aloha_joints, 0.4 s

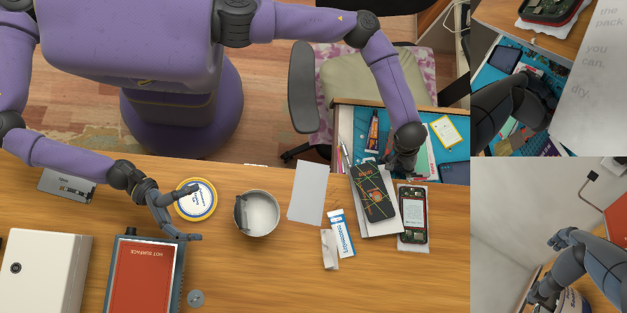R joints 105 4 -94 85 141 25 41, 608 210 283, -13 97 20, 99 14 0, 83, tips 17 -11 104, 26 92 107, 7 92 107. L joints -43 77 56 77 72 -72 54, 389 728 9, -10 -34 -94, -26 -90 35, 5, tips 13 -16 106, 26 -37 98, 7 -37 98. Torso joints 124. Camera 686 295 1111, -24 -1 -97, -10 100 1
[-0.755, 1.349, 0.977, 1.352, 1.263, -1.258, 0.936, 0.06, 0.013, -0.016, 0.106, 0.026, -0.037, 0.098, 0.007, -0.037, 0.098, 1.826, 0.076, -1.648, 1.475, 2.466, 0.430, 0.724, 1.00, 0.017, -0.011, 0.104, 0.026, 0.092, 0.107, 0.007, 0.092, 0.107, 0.124]

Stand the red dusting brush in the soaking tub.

[-0.750, 1.344, 0.991, 1.357, 1.255, -1.274, 0.933, 0.00, 0.015, -0.030, 0.104, 0.026, -0.040, 0.100, 0.007, -0.036, 0.099, 1.827, 0.077, -1.648, 1.477, 2.467, 0.431, 0.724, 1.00, 0.017, -0.011, 0.105, 0.026, 0.092, 0.107, 0.007, 0.092, 0.107, 0.124]
